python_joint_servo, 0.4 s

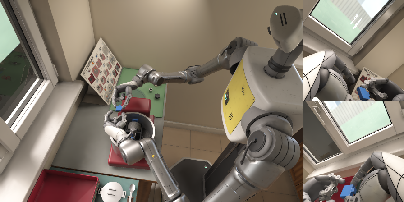R joints 16 29 -26 118 47 -44 66, 603 -59 323, 0 91 -41, 100 0 0, 11, tips 15 32 134, 17 70 135, 7 48 67, -11 47 60. L joints 19 29 -39 113 37 -25 81, 604 -7 326, 0 -98 -21, -100 0 0, 25, tips 14 -22 134, 16 -80 135, 7 -47 80, -11 -43 71. Torso joints 899. Base. Camera 433 550 1101, 2 -65 -76, -99 -12 8
right.servo_j([0.272, 0.515, -0.450, 2.066, 0.813, -0.765, 1.145])
right.gripper.move(0.011)
right.move_thumb(0.015, 0.032, 0.134)
right.move_index(0.017, 0.070, 0.135)
right.move_middle(0.007, 0.048, 0.067)
right.move_ring(-0.011, 0.047, 0.060)
left.servo_j([0.332, 0.506, -0.676, 1.965, 0.644, -0.433, 1.418])
left.gripper.move(0.025)
left.move_thumb(0.014, -0.022, 0.134)
left.move_index(0.016, -0.080, 0.135)
left.move_middle(0.007, -0.047, 0.080)
left.move_ring(-0.011, -0.043, 0.071)
torso.move(0.899)
base.move(0.000, 0.000, 0.000)

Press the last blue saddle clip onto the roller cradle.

right.servo_j([0.273, 0.513, -0.451, 2.066, 0.811, -0.765, 1.146])
right.gripper.move(0.000)
right.move_thumb(0.016, 0.047, 0.129)
right.move_index(0.018, 0.055, 0.130)
right.move_middle(0.007, 0.048, 0.068)
right.move_ring(-0.011, 0.046, 0.060)
left.servo_j([0.324, 0.431, -0.678, 1.937, 0.576, -0.449, 1.406])
left.move_thumb(0.013, -0.022, 0.134)
